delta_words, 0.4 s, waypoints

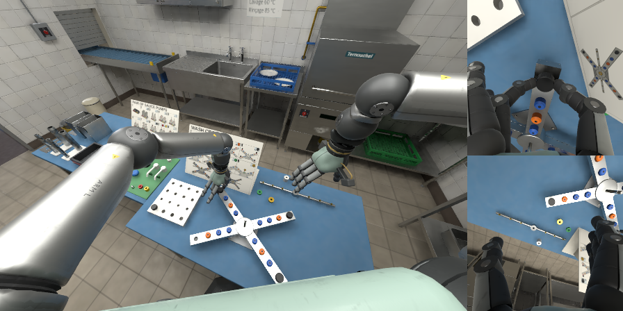R 279 445 296, 0 100 0, -99 0 -12, 126, tips 0 -75 145, 23 74 147, 0 74 147, -23 74 147. L -68 694 413, -7 100 -6, 76 9 64, 22, tips 0 21 144, 23 -89 139, 0 -19 146, -23 -88 141. Base. Head -7 47. Camera 780, 0 73 68, 100 0 0

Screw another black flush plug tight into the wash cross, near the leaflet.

R right 0 tipaway 0t500500500i500500500m500500500r500500500 L away 2 cw 49 close 15t500487495i500508504m500522491r500498499 B500500500
